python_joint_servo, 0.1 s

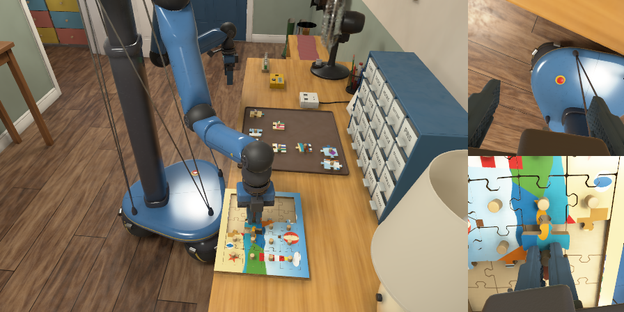R joints 66 16 93 0 -108 27, 259 -625 53, 0 -1 -100, -100 6 0, 11. L joints 10 -21 132 0 -111 -10, 290 250 53, 0 0 -100, 0 -100 0, 94. Torso joints 625. Base. Camera 131 -1174 750, 10 76 -64, 99 -13 0
right.servo_j([1.157, 0.272, 1.626, -0.002, -1.893, 0.478])
right.gripper.move(0.011)
left.servo_j([0.167, -0.373, 2.307, 0.003, -1.933, -0.166])
left.gripper.move(0.094)
torso.move(0.625)
base.move(0.000, 0.000, 0.000)

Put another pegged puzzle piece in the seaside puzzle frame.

right.servo_j([1.157, 0.267, 1.601, -0.002, -1.863, 0.477])
right.gripper.move(0.000)
